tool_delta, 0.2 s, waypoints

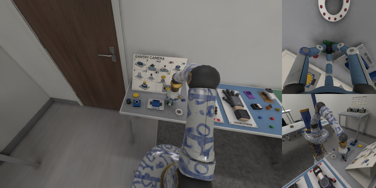R 232 709 526, 0 100 0, -99 0 -15, 20, tips 0 -17 147, 16 9 146, -16 9 147. Base. Camera 728, 0 76 65, 100 0 0

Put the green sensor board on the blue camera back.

R500501492500500500485t500506497i493496496m508495496 B500500500
